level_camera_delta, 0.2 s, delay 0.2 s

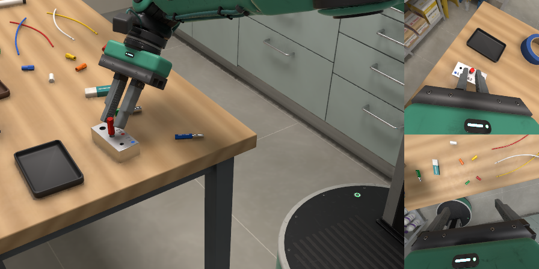R -165 348 1118, 0 100 0, -48 0 87, 110. L -146 506 768, -37 77 -52, -82 0 58, 18. Camera 561, 0 57 82, 100 0 0

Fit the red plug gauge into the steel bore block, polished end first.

R500500500500500500500 L501498501500500500522
